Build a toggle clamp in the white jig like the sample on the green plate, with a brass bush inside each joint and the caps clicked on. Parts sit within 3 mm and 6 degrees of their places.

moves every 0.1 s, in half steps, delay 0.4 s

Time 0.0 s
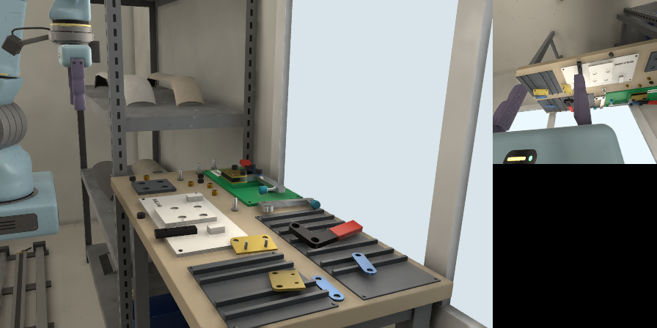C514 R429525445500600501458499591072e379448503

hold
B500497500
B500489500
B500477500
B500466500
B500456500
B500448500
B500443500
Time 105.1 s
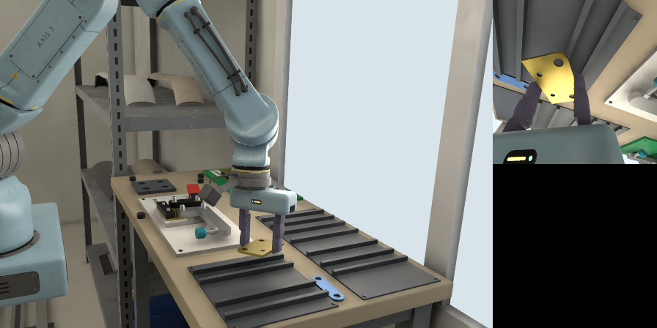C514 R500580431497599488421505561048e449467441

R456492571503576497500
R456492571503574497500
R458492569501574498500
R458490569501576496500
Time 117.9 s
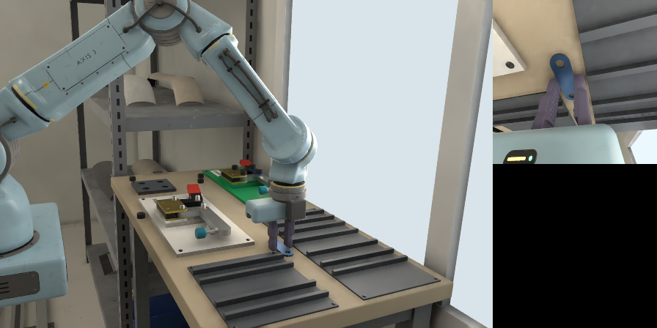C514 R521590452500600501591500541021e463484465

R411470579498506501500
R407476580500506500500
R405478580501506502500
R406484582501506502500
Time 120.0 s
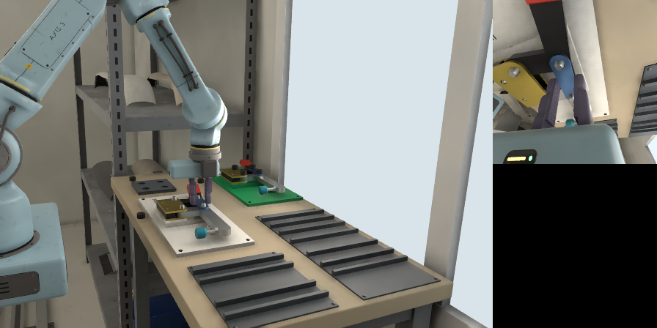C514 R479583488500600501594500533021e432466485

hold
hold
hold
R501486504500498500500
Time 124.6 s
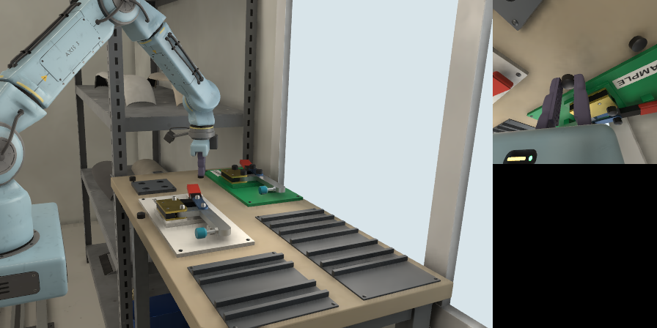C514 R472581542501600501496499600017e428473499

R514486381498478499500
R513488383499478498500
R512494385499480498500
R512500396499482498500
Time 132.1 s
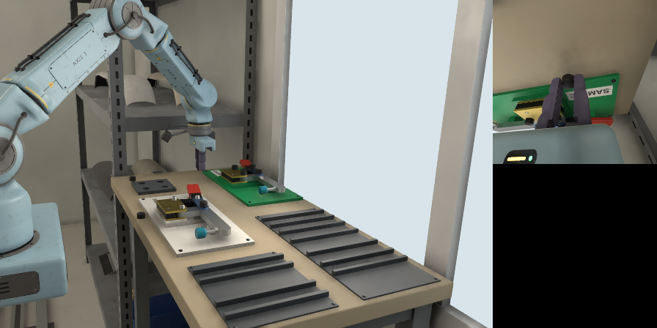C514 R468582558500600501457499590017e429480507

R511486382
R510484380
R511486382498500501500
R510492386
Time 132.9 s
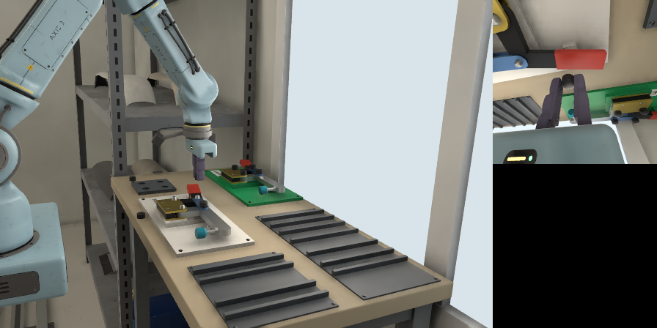C514 R473575505499600500457499590017e430462478

R500506494
hold
hold
R500506500
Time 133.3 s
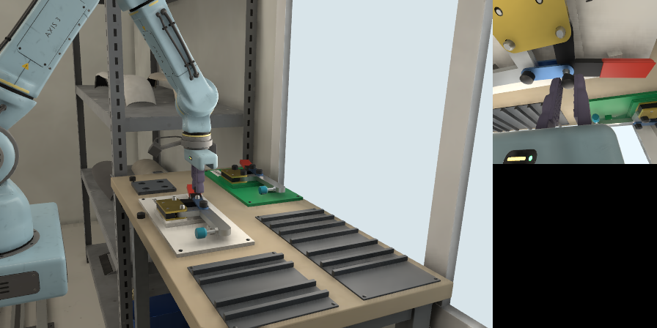C514 R473579496499600500457499590017e433461473

R502510499
R502514499
R500516500
R500520500
R500520500
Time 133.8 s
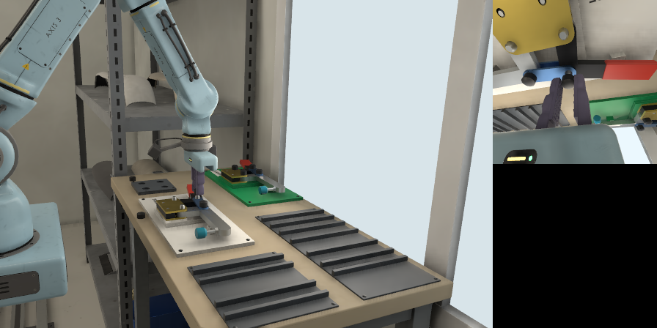C514 R473580496499600500457500590017e433462474

hold
R500516500
hold
hold
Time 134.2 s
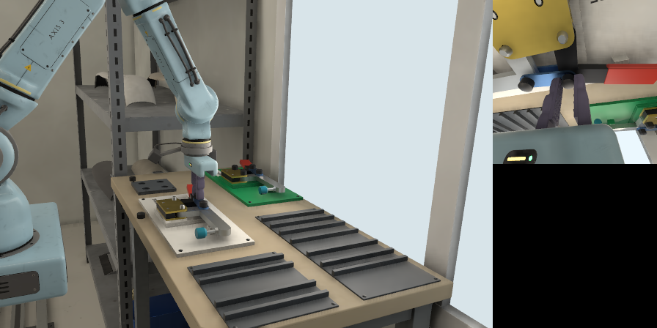C514 R473582496500600500457500590017e435463475

R500504500
R500496500
hold
R500496500
hold
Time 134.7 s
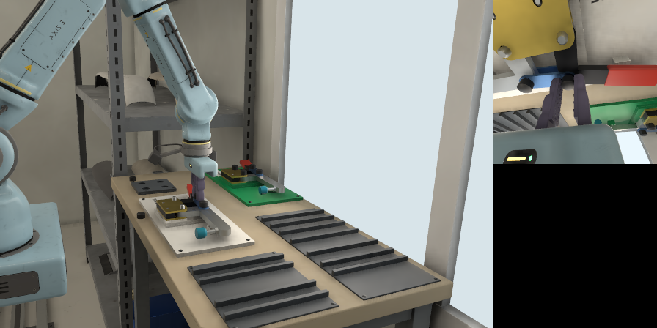C514 R474582496500600500457500590017e435463475

hold
hold
hold
R500496500500500500510
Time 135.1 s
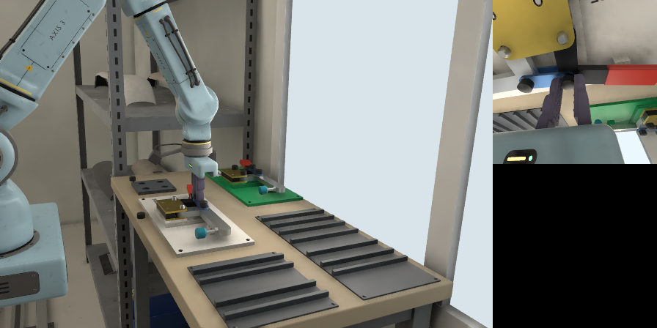C514 R474582496499600500457499590017e435463474

R500496500500500500509
hold
hold
hold
hold
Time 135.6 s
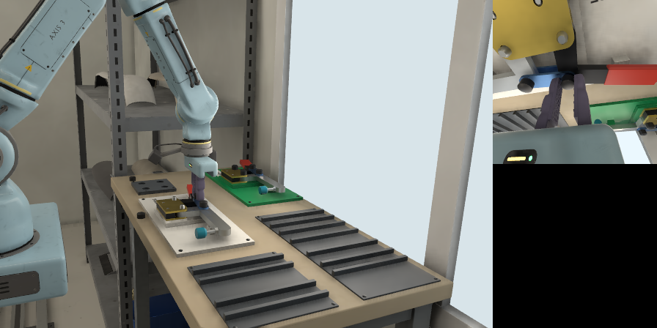C514 R474582496499600500457499590025e434462474

R496484501498500501500
R484470500499500502500
R446472489498500507500
R410488478497500511500
R385508472495500514500
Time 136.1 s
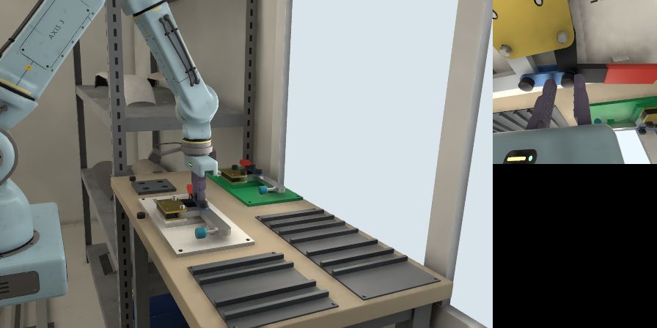C514 R473579496499600500457500590026e433462474

R383528470493500514500
R414540479495500512500
R449544488496500507500
R480528495499500504500
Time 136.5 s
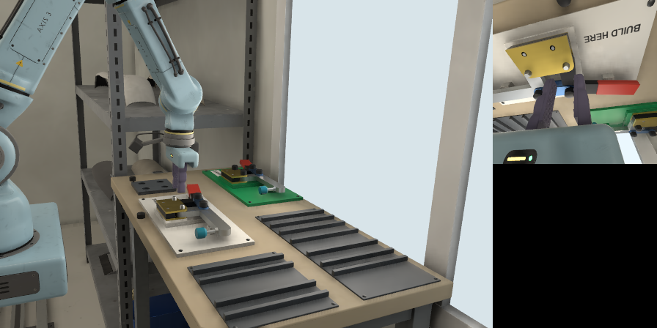C514 R453578491491600497457499590026e425456471

R493510498
hold
hold
R500510500
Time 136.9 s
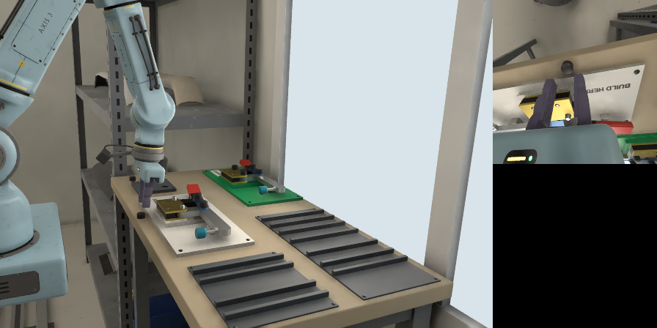C514 R443585489486599495457499590026e427458474

R499522498
R499528498
R498526499
R498516501
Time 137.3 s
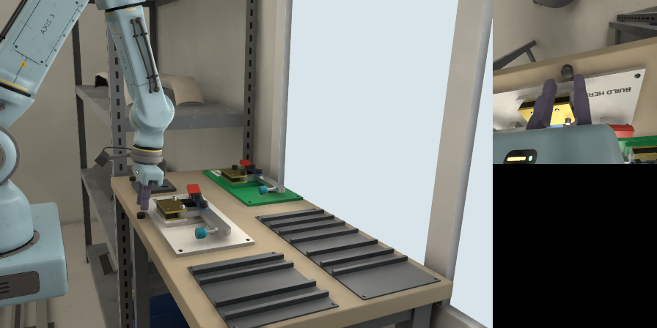C514 R443586488486599495457499590026e428459474

hold
R500500500
R500500500500500500474
hold
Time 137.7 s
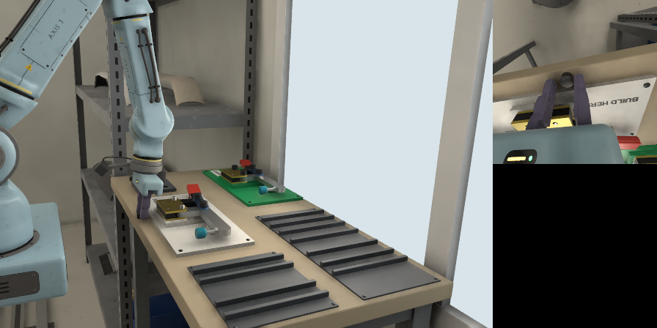C514 R443591488486599495457499590026e432462477

hold
R500500500
hold
hold
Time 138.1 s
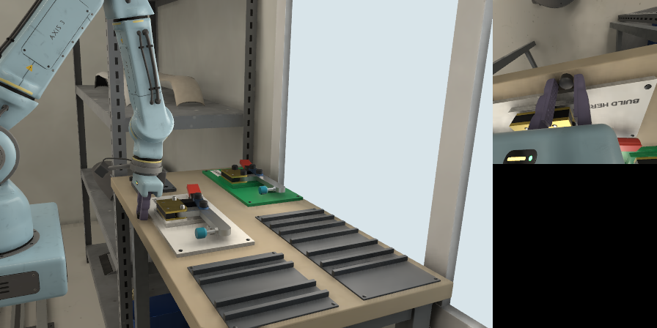C514 R443591488486599495457499590017e432462477

R500482500
R502466499
R509456496
R522454490498500501500
R552456478
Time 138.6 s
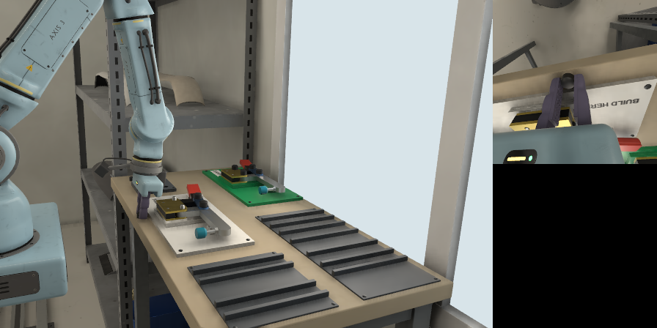C514 R443591488486599495457499590017e431461476

R581464469
R592476464498500501500
R584488466
R560506476
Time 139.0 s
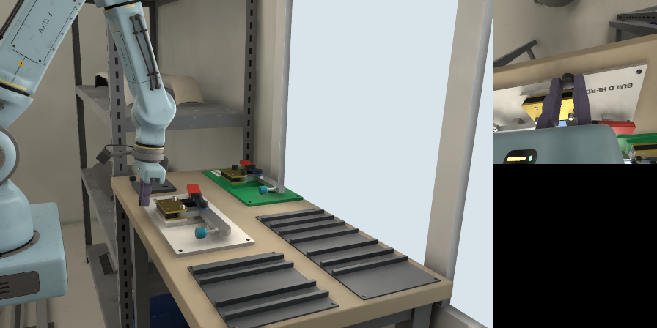C514 R446581487486599494457499590017e425456470

R536518487
R514516496
R504506499
hold
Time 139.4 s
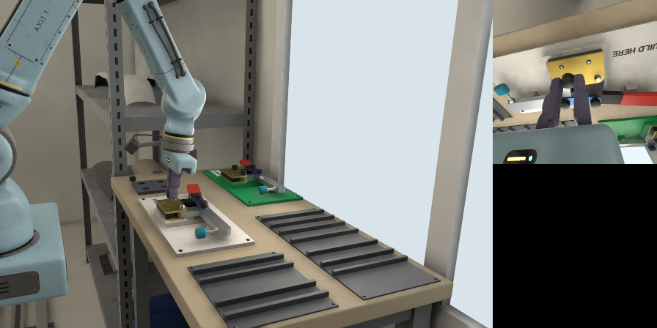C514 R465577480486599494457500590017e432459466

hold
R498504501
R498510501
R501514502
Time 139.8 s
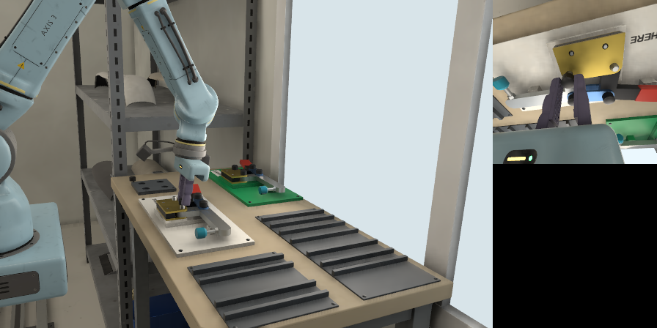C514 R468579479486599494457500590017e434460467

R500516500
R500518500
R500520500
R500520500
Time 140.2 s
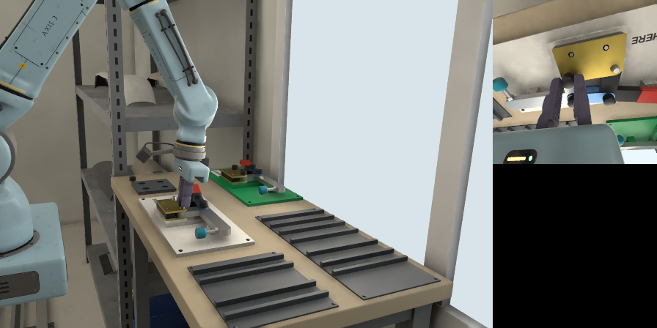C514 R468581479486599494457500590017e435461467

hold
hold
R500506500
R500496500
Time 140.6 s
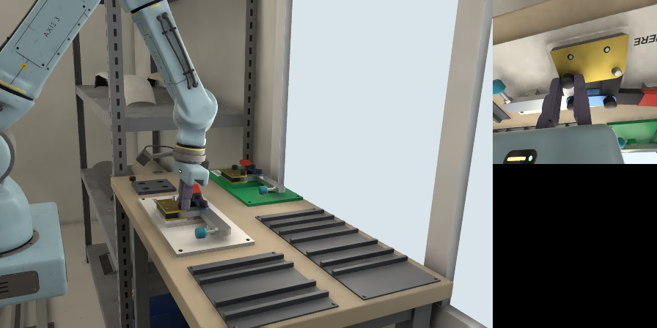C514 R468582479486599494457500590017e436461468

hold
R500496500
hold
hold
R500496500500500500510
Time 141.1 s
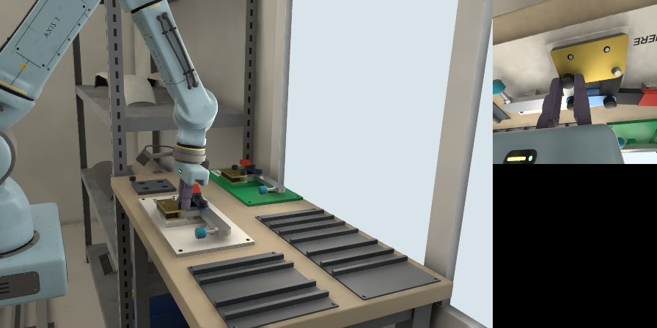C514 R468582479486599494457500590017e436461467

R500496500500500500509
hold
hold
hold
hold
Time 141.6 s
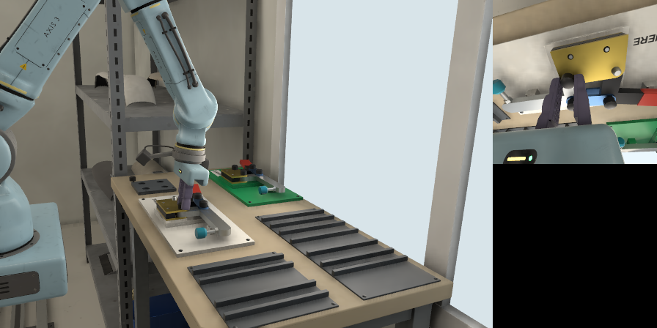C514 R468581479486599494457500590026e435461467

R499486502500496500500
R495474512500492500500
R478470537501478496500
R461478564504462493500
R446488586506450492500
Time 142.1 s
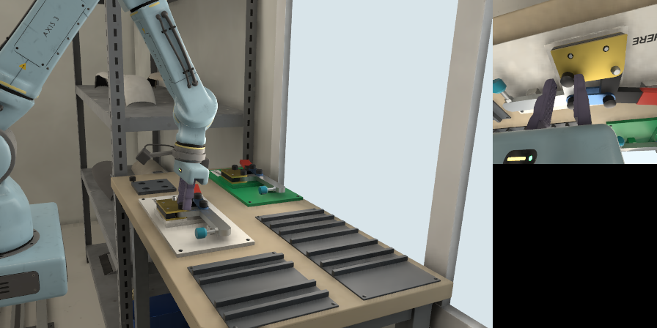C514 R467581479486599494457500590026e434460467

R439498599506444492500
R436502603508444492500
R434504604511444493500
R434506604511442495500
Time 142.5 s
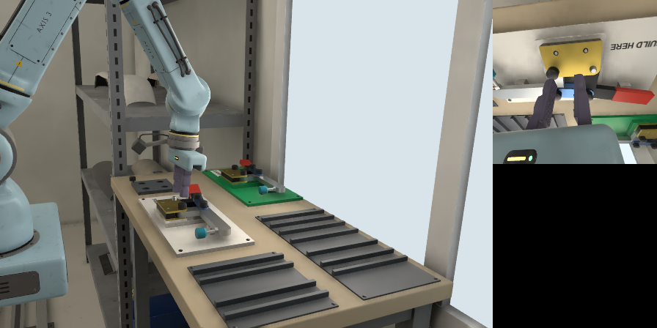C514 R462575488491599493439500579026e426457470

R436508603511442495500
R434506604512442497500
R433506602512444497500
R432506604512442499500
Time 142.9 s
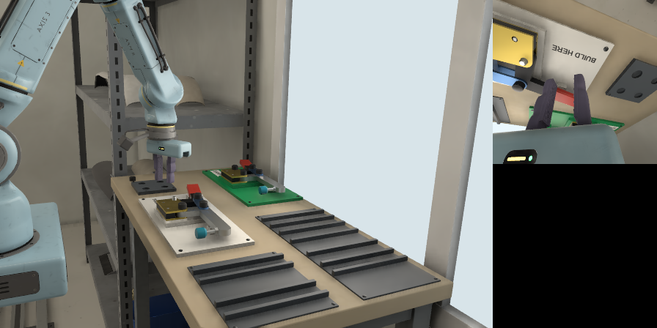C514 R446576513499600499409500542026e420457478

R434506604513444501500
R437512599511446501500
R439520592511448501500
R455528565509460502500
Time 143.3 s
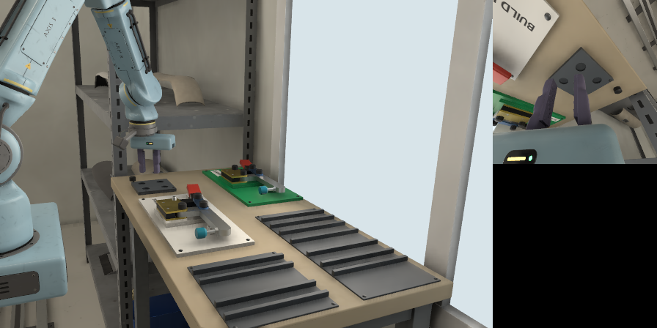C514 R433577533501600506400500504026e418460487

R478530535507474502500
R493520514
R499508504
R500500500500500500500
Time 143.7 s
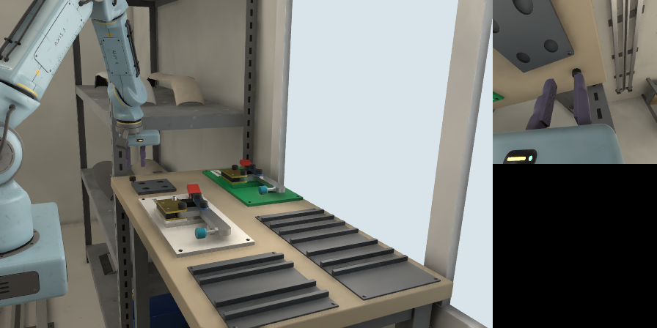C514 R420581553496599513406501465026e420467497

hold
hold
R504514499
R504526501
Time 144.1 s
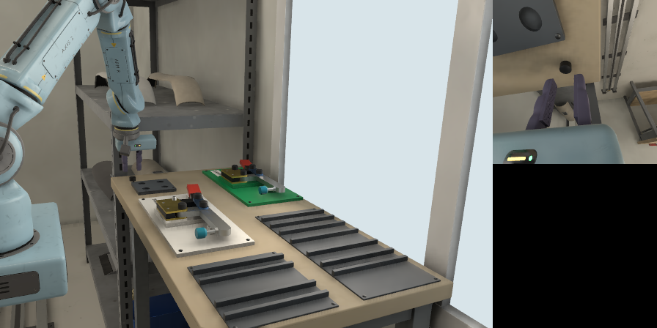C514 R418584556494599515409501457026e421469499

R503532503
R501532504
R501520502
hold
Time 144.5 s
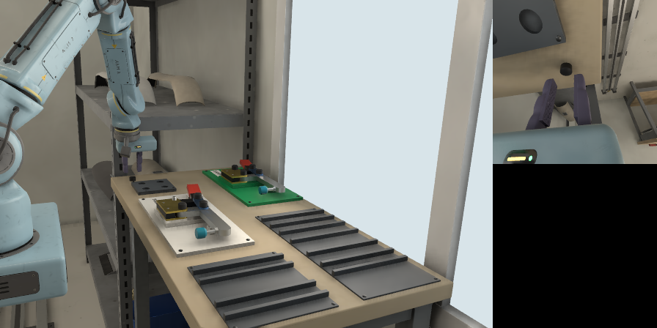C514 R418587556494599514410500457026e422471501

hold
R500500500500500500474
hold
hold
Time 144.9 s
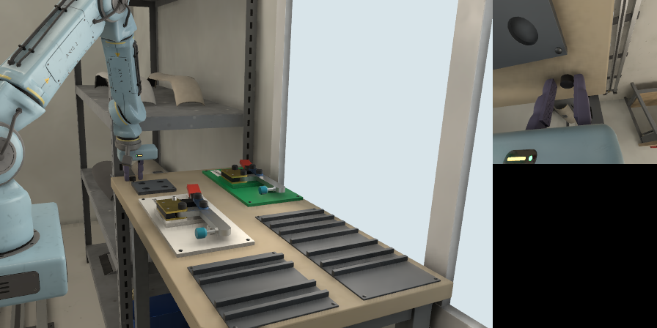C514 R418591557494599514410500457026e423473504

hold
hold
hold
R501482498500504500500
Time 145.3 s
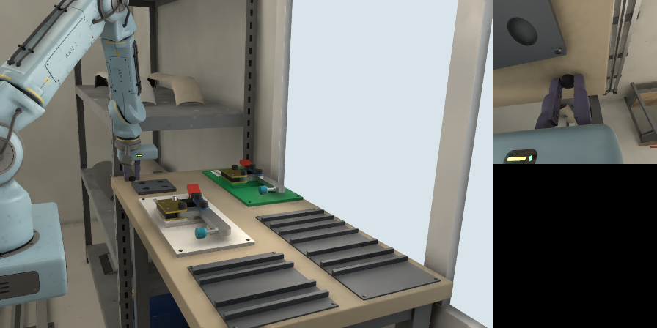C514 R418591557494599514410500457017e423473504

R506464492500508500500
R522456465500524500500
R542460438500538500500
R557468415500548500500
R562478405498554501500
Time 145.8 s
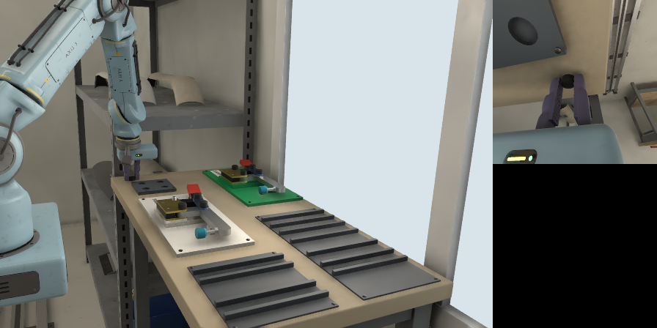C514 R419589557494599515409500459017e422471501

R565482400499556502500
R567484398500556500500
R565484399500554500500
R563484401498554501500
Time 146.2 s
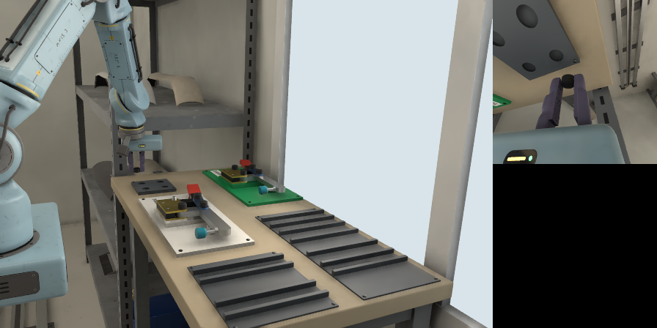C514 R430580540499599516400500493017e420462488

R566484396498556501500
R565486399498556501500
R562492403498552501500
R557500409498548501500
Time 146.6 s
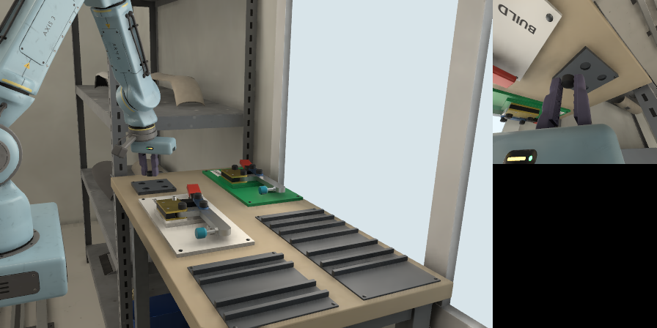C514 R444577518505599515406500534017e420456475

R542514431500538500500
R523522463500524500500
R511518485500512500500
hold
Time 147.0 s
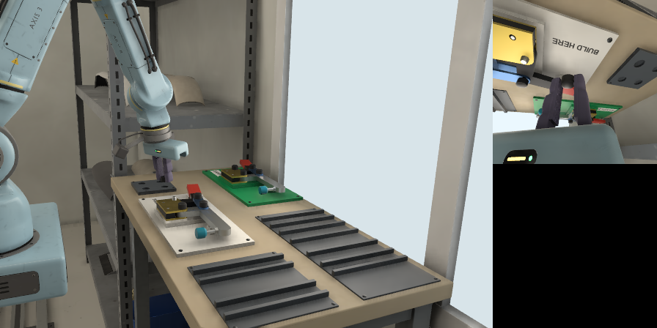C514 R456575499509599511424500565017e421454465

R500500500
hold
hold
R500504500
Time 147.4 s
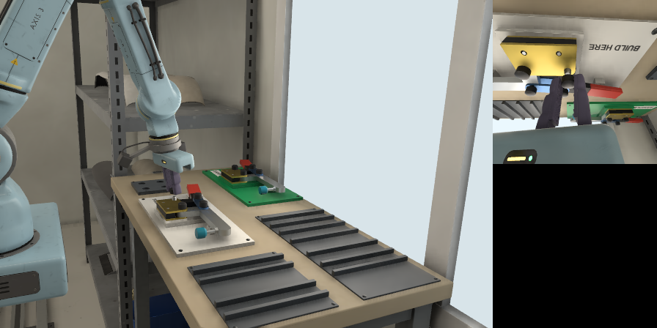C514 R460578492511599510436500576017e425455465

R500510500
R500512500
R500510500
R500512500
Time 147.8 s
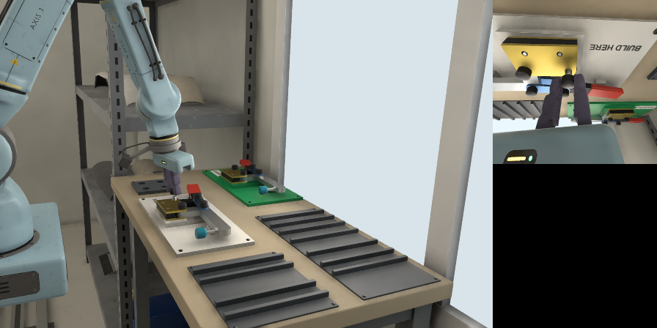C514 R460578492511599510435500576017e425455465

R500514500
R500516500
R500518500
hold
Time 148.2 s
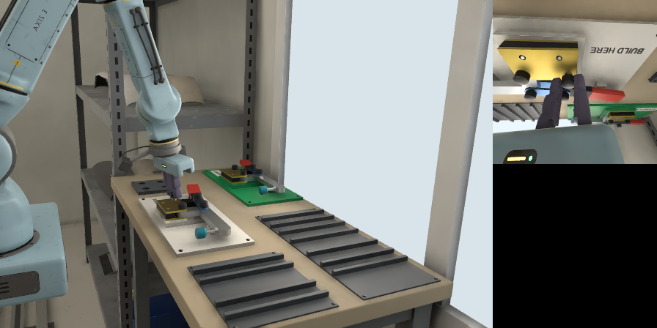C514 R460581492511599510435500576017e427456467

hold
R500506500
R500496500
hold
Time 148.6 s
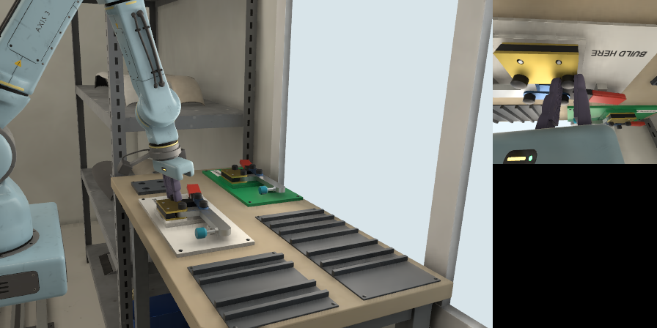C514 R460582492512599510435500576017e428457468

R500496500
hold
hold
R500496500500500500510
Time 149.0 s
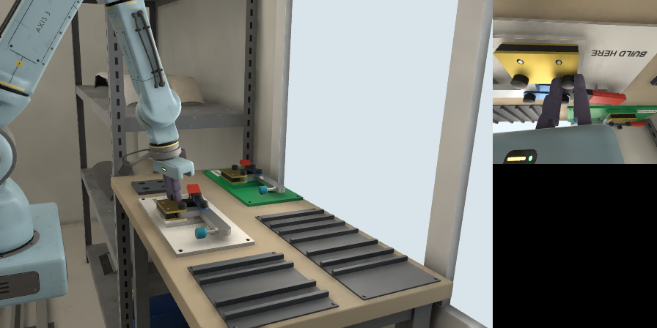C514 R460582492511599510435500576017e428457467

R500496500500500500509
hold
hold
hold
